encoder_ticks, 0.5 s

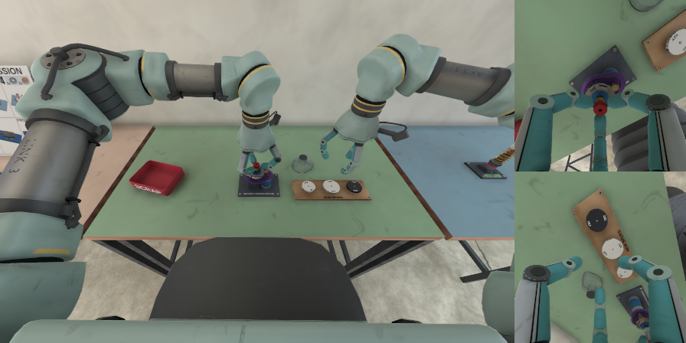R joints 108 47 -95 109 -114 114 84, 458 -235 110, 0 0 -100, -50 86 0, 61, tips 0 -39 146, 33 19 147, -33 19 147. L joints 105 15 -95 101 -108 104 -45, 446 5 88, -1 0 -100, -13 -99 0, 25, tips 0 20 133, 17 -10 133, -17 -10 132. Torso joints 261. Base. Head 0 48. Camera 105 -1 454, 66 1 -75, 1 -100 0
3274,2586,964,3294,750,3350,3003,61,0,-39,146,33,19,147,-33,19,147,3244,2217,967,3197,816,3230,1538,25,0,20,133,17,-10,133,-17,-10,132,261,0,0,2048,2053,2596

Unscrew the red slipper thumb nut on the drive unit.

3273,2586,964,3294,750,3350,3003,61,0,-40,147,33,19,147,-34,19,147,3289,2209,908,3194,881,3162,772,24,0,20,132,18,-10,133,-17,-10,133,261,0,0,2048,2053,2596
